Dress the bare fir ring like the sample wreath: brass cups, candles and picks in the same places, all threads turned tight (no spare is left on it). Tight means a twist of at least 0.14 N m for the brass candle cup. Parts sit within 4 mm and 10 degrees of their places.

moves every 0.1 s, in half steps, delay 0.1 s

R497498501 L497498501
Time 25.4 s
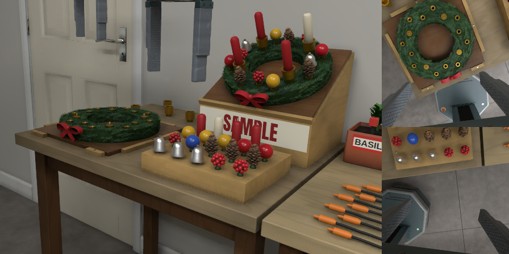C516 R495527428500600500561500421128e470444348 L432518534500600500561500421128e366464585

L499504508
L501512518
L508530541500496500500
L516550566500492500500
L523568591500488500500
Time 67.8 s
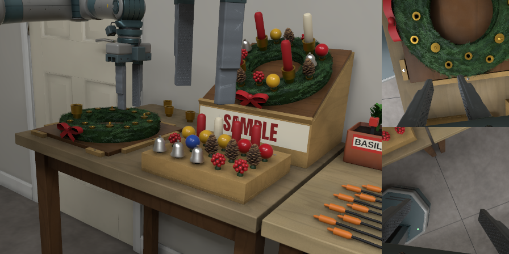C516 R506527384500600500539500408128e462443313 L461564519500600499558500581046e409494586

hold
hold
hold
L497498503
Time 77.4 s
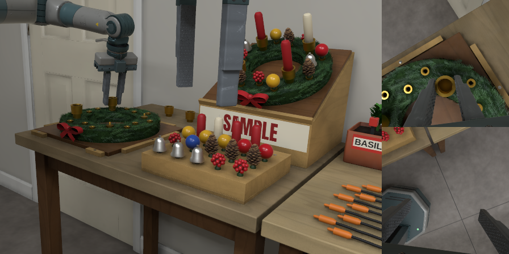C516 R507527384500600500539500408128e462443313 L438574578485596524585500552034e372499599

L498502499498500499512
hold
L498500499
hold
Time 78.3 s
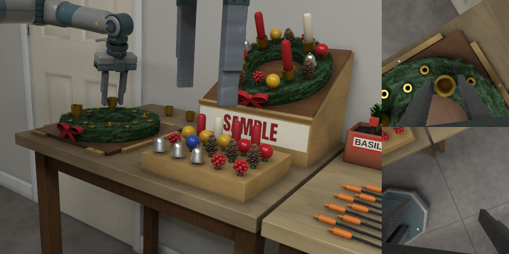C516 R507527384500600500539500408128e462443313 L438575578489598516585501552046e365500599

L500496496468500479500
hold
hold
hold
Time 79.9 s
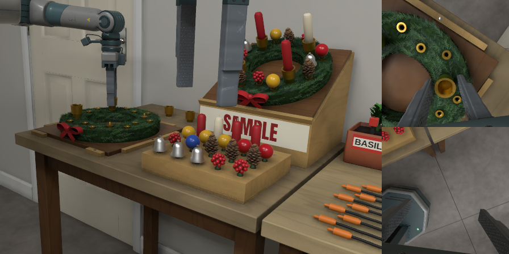C516 R507527384500600500539500408128e462443313 L438574577500600500483500599046e356500600

L498498499500352500500e505498502
L500498500500352500500
L500498500502352501500
L499498497502352501500
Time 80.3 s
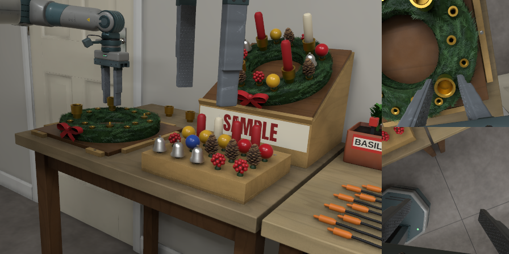C516 R507527384500600500539500408128e462443313 L438574577500600500414500550046e356500600

L498498499502352501500
L498498499500352500500e504498502
L498498499500352500500
L498498499500352500500
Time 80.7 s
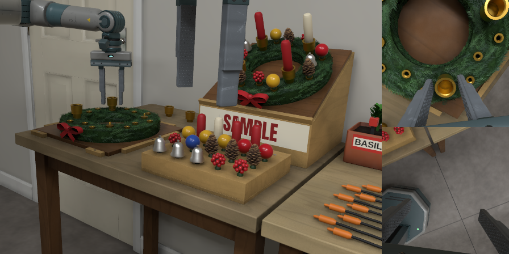C516 R507527384500600500539500408128e462443313 L438574577500600500403500475046e356500600

L498498499500360500500
L498498499500396500500
L498498499500438500500
hold
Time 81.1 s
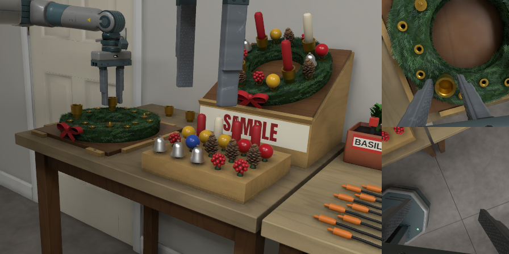C516 R507527384500600500539500408128e462443313 L438574577500600500435500424046e356501600

L498498499500490500460
L498498499500496500460
L498498499500498500460
L498498499500500500490
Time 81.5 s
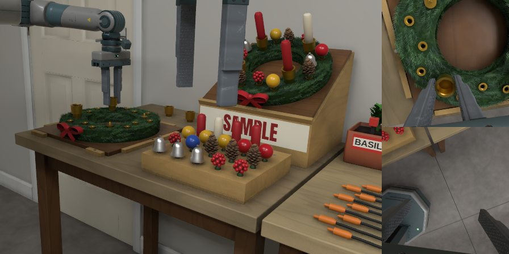C516 R507527384500600500539500408128e462443313 L438574577500600500439500421034e356501600

L498498499500508500490
L498498499500546500490e505494502
L498498499500590500500
L498498499500626500500
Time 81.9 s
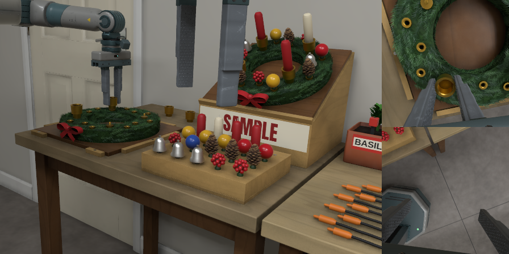C516 R507527384500600500539500408128e462443313 L438574577500600500431500428034e356501600

L498498499500644500500
L498498499500650500500
L499498497501654498500e502498501
L499498497501654498500
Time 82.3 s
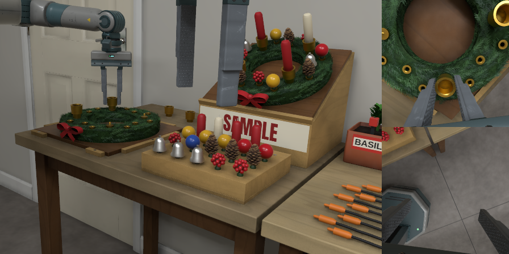C516 R507527384500600500539500408128e462443313 L438574577500600500400500493034e356501600

L499498497500656500500
L499498497500656500500
Re502500505 L499498497500656500500e502496501
L498498499500654500500
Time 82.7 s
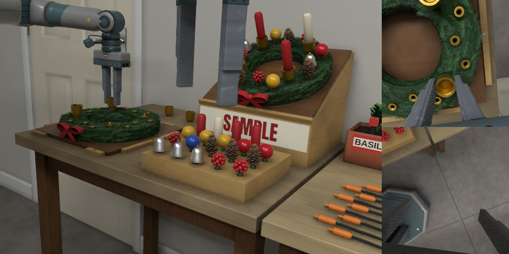C516 R507527384500600500539500408128e462443313 L438574577500600500426500568034e356501600

L498498499500654500500
L496498498500654500500
L496500498500656500500
L496500498500656500500e504498502
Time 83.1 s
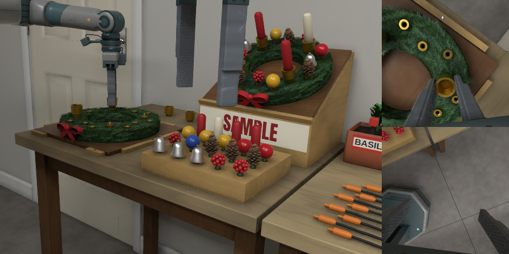C516 R507527384500600500539500408128e462443313 L438574577501600500508500600034e356500600

L496500498500656500500
L498500499500654500500
L498500499500654500500
L498500499500654500500
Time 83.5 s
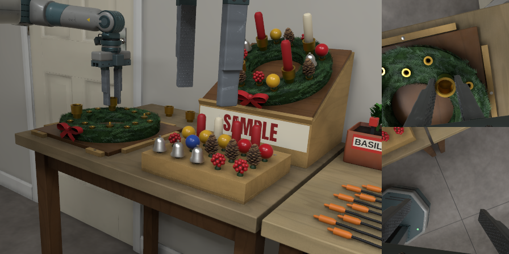C516 R507527384500600500539500408128e462442313 L438575577500600500578500562034e356500600

L498500499500656500500e508498501
L498500499500656500500
L498500499500656500500
L497500501500656500500
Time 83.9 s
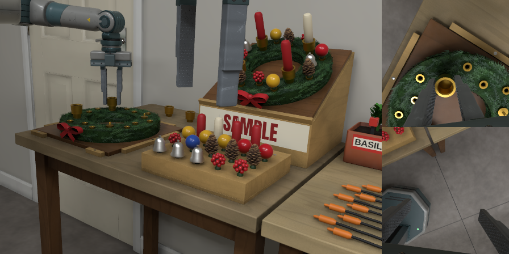C516 R507527384500600500539500408128e462442313 L438575577500600500600500496034e356500600

Re502500505 L497500501500656500500e506496501
L497500501500654500500
L498500499500654500500
L498500499500654500500
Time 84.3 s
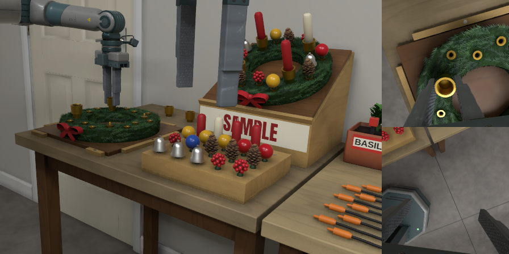C516 R507527384500600500539500408128e462443313 L438575577500600500565500424034e356500600

L498500499500648500500
L498500499500610500500
L498500499500566500500
hold
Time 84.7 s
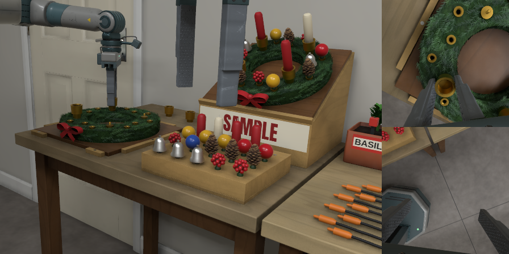C516 R507527384500600500539500408128e462443313 L438575577499600500497500400034e357500600

hold
hold
hold
L498500499500500500512
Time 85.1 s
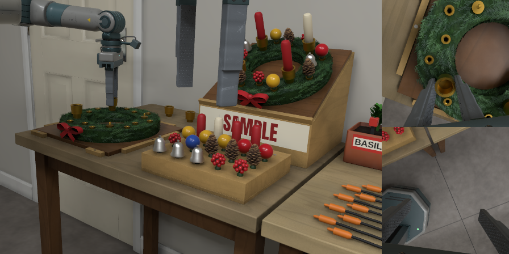C516 R507527384500600500539500408128e462443313 L438575577499600500493500400034e357500600

hold
hold
hold
L498496499500494500500
Re501500503 L498496499500456500500e504494500
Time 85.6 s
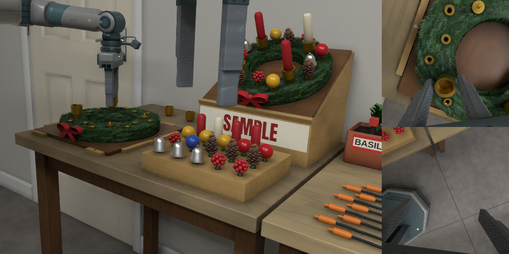C516 R507527384500600500539500408128e462443313 L438575577499600500493500400046e357500600

L498498499500412500500
L500498500500374500500
L501498498500356500500
L499498497500348500500e504500502
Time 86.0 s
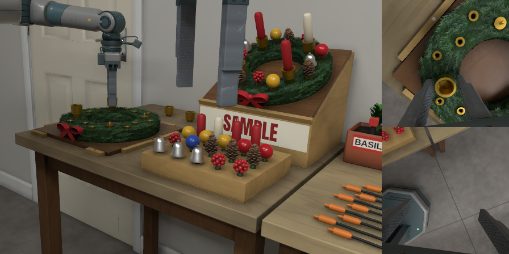C516 R507527384500600500539500408128e462443313 L438575577499600500535500406046e357500600

Re506504501 L499498497502346501500
L498498499502346501500
L498498499500346500500
Re504504502 L498498499500346500500e500498500
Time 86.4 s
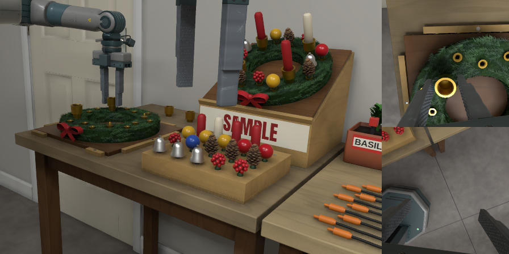C516 R507527384500600500539500408128e462443313 L438575577499600500592501460046e357500600

L498498499500344500500
L498498499500344500500
L501498498500344500500
L500498500501346498500e499500502
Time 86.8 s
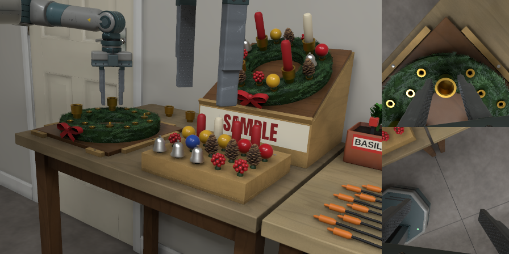C516 R507527384500600500539500408128e462443313 L438575577500600499592501540046e356500600

L498498499500346500500
L498498499500346500500
L498498499500346500500
L498498499500344500500e504498502
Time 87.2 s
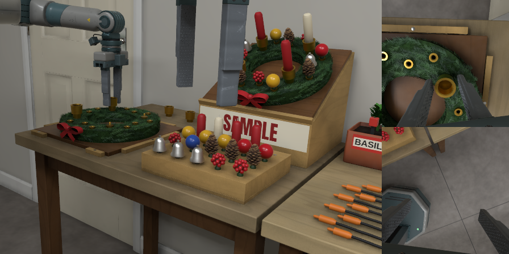C516 R507527384500600500539500408128e462443313 L438575577500600499525501597046e356501600

L498498499500344500500
L498498499500344500500
L498498499502346501500
Re502500505 L498500499502346501500e506498501
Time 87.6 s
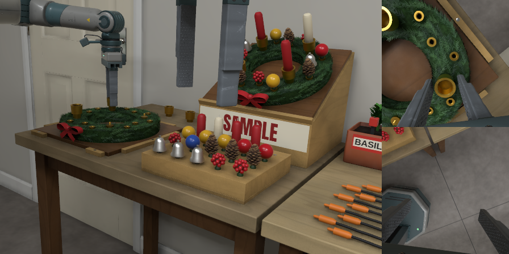C516 R507527384500600500539500408128e462443313 L438575577501600499455501589046e356500600

L501498498502346501500
L500498500500346500500
L498498499500346500500
L498498499500344500500
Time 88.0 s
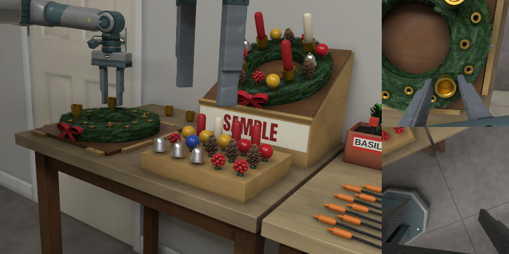C516 R507527384500600500539500408128e462443313 L438575577500600500404500529046e356500600

L498498499500344500500e506500501
L498498499500344500500
L498498499500352500500
L498498499500390500500
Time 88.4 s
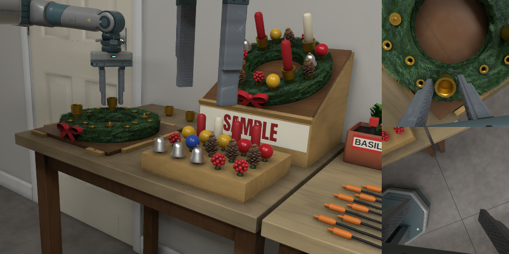C516 R507527384500600500539500408128e462443313 L438575577500600500419500442046e356501600

hold
L498498499
L498498499502490501460
L498498499502498501460
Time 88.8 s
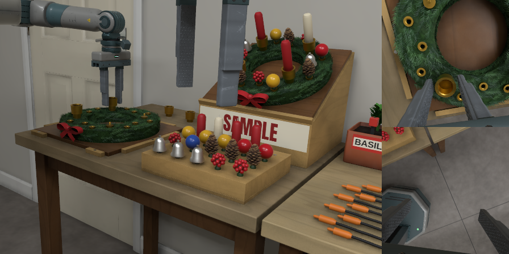C516 R507527384500600500539500408128e462443313 L438575577500600500438500421044e356501600

L499498497500500500460
L498498499500500500490
L498498499500508500490
L498498499500546500490
L498498499500590500500e504496502
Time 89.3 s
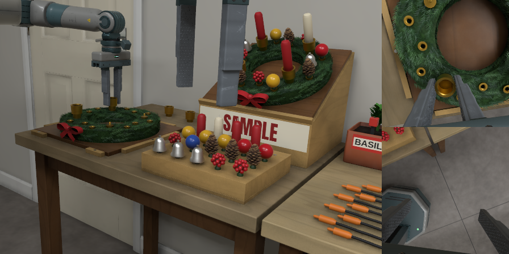C516 R507527384500600500539500408128e462443313 L438575577500600501437500422034e356501600

L499498497500626500500
L499498497500644500500
L499498497500650500500
L499498497500654500500e502498501
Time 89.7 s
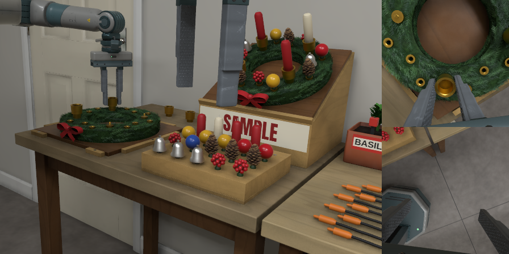C516 R507527384500600500539500408128e462443313 L438575577500600501404500474034e356501600

L499498497500654500500
L499500497500656500500
L499500497500654500500
Re502500505 L499500497500656500500e502496501
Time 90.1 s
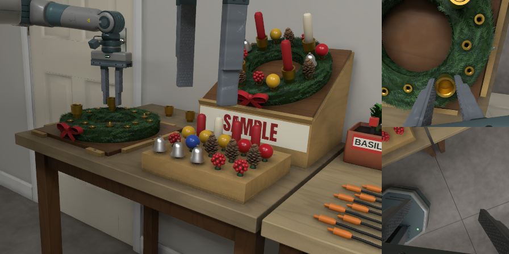C516 R507527384500600500539500408128e462443313 L438575577500600501410500543034e356501600

L496500498500654500500
L496500498500656500500
L496500498500654500500
L496500498500656500500
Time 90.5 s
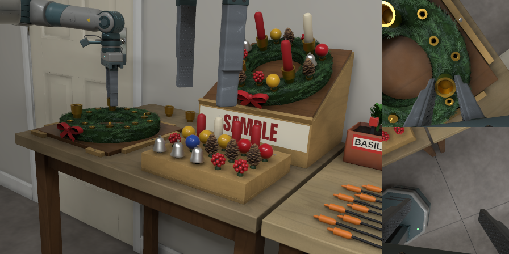C516 R507527384500600500539500408128e462443313 L438575577501600500469500595034e356500600

L496500498500654500500e506498501
L496500498500656500500
L496500498500654500500
L496500498500656500500
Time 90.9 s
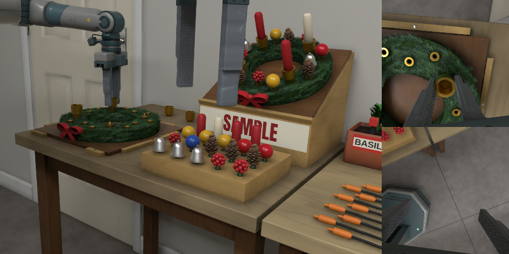C516 R507527384500600500539500408128e462442313 L438575577501600500557500583034e356500600

L498500499500656500500
Re502500505 L498500499500656500500e506496501
L498500499500654500500
L497500501500654500500
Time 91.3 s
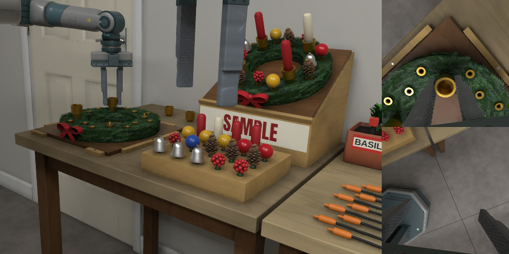C516 R507527384500600500539500408128e462442313 L438575577500600499597500525034e356501600

L497500501500654500500
L497500501500656500500
L497500501500656500500e506498501
Re504504502 L498500499500656500500
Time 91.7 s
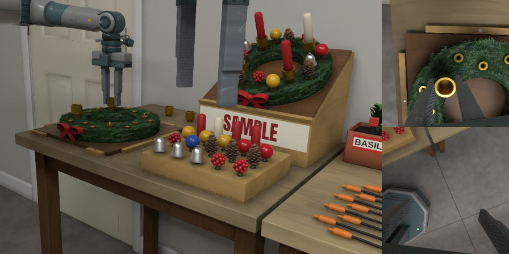C516 R507527384500600500539500408128e462442313 L438575577499600499579500439034e356500600

L498500499500654500500
L498500499500648500500e505498502
L498500499500610500500
L498500499500566500500
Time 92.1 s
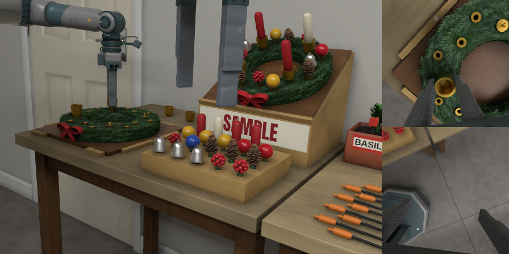C516 R507527384500600500539500408128e462443313 L438575577499600500521500402034e357500600

hold
hold
hold
hold
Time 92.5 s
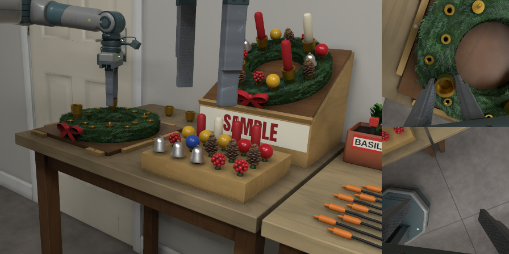C516 R507527384500600500539500408128e462443313 L438575577499600500492500400034e357500600

L498500499500500500511
hold
hold
hold
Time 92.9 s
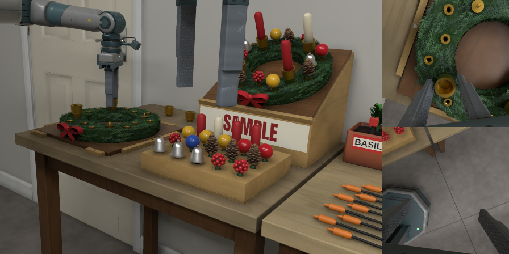C516 R507527384500600500539500408128e462443313 L438575577499600500491500400045e357500600

L501496498500492500500
L501496498500454500500
L500498500500410500500
L498498499500374500500
